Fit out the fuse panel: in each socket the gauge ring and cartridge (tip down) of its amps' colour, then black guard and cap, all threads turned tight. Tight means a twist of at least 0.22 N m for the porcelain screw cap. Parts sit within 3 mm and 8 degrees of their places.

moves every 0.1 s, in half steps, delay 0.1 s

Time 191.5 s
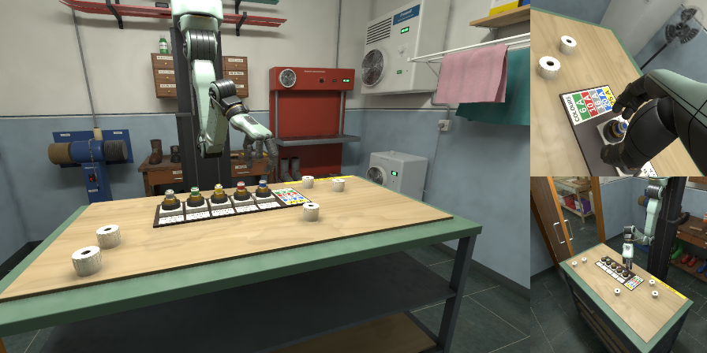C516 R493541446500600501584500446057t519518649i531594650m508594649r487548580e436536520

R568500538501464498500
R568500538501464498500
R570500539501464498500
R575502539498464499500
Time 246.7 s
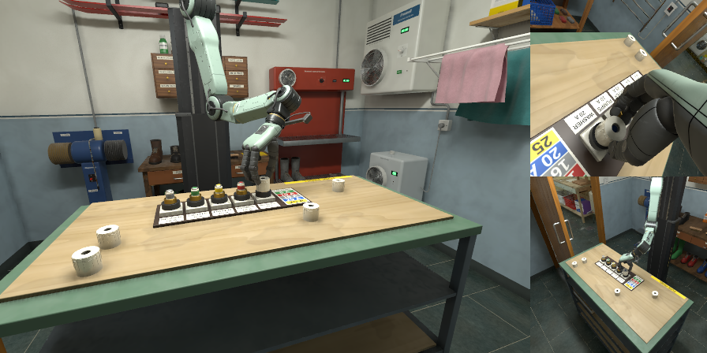C516 R494547435500600500423500436036t512528648i532584650m508583650r486552568e450496515

R500484500t505491501i499508500r500499506
R502466501t503495501m500505500r500499506
R505442503500498500500r501499505
R510426503500496500500t501501500r501498505
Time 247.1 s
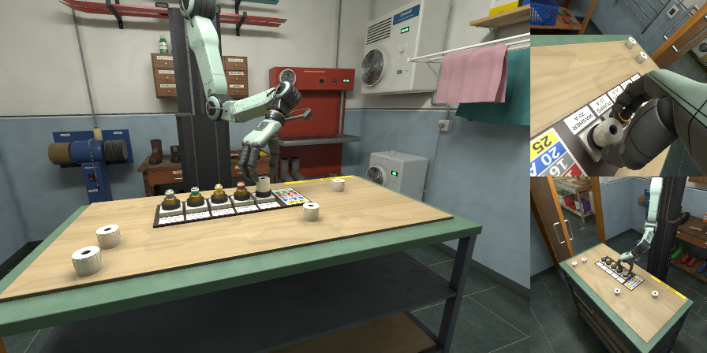C516 R494544434500600500424500435057t518518649i531593650m508594650r486550575e451496515

R519434507500490500500t501501500
R531452511500482500500
R541476517500476500500
R551494520500472500500i499500500
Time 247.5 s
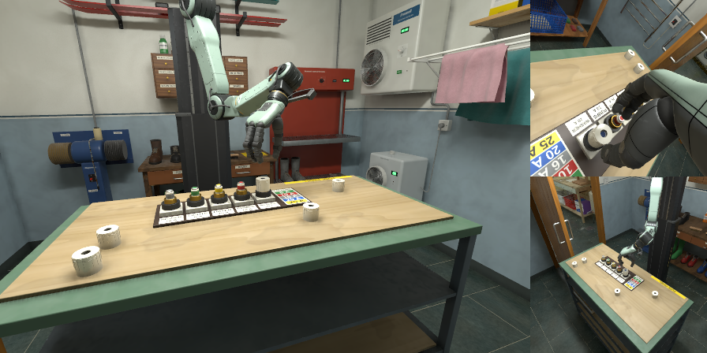C516 R498530436500600500430500429056t519519649i531594650m508594650r487548579e453495514

R555500521500468500500
R555500521500466500500
R553500520500466500500
R553500520501468498500
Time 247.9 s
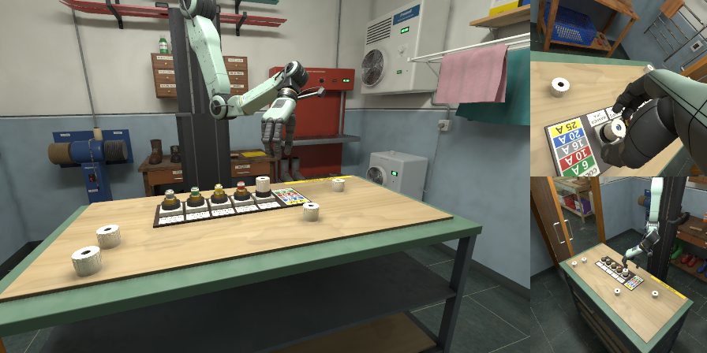C516 R510529441500600500449500414056t519519649i530594650m508594650r487548579e454496516

R553500520501468498500
R554500522501466498500
R552500521500466500500
R553500520500466500500
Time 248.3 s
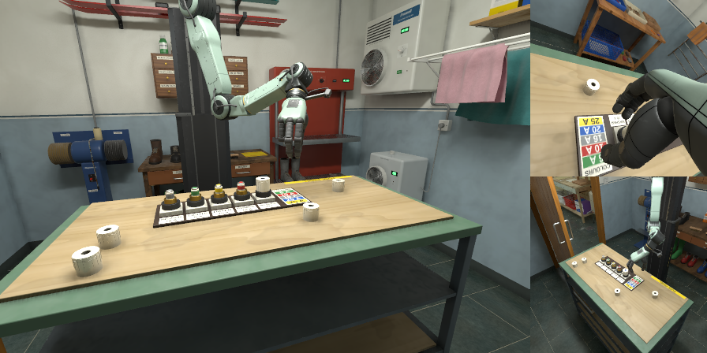C516 R522529445500600500472500404056t519519649i530594650m508594650r487548579e456495518

R555500521501466498500
R555500521499466497500
R553500520499466497500
R553498520501466498500
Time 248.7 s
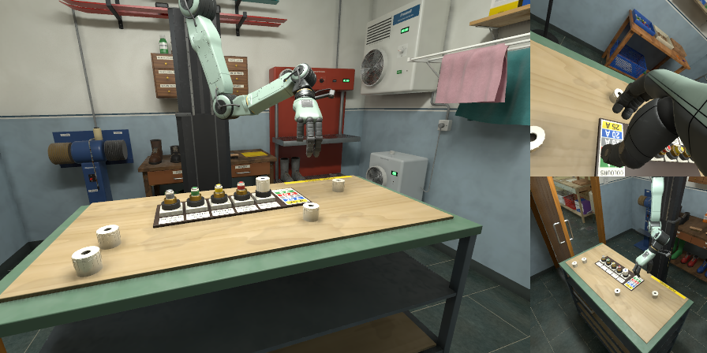C516 R534529450499600500499500400056t519519649i530594650m508594650r487548579e457495518

R553498520501466498500
R553502520501466498500
R552508521501466498500
R551514520498468499500
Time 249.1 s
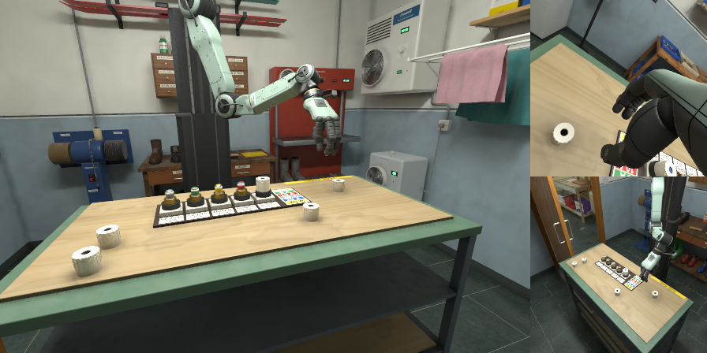C516 R547529454499600500525500403056t519519649i530594650m508594650r487548579e460494518

R547536518498468499500
R544558516501470498500
R529572510501478498500
R515574506501488498500
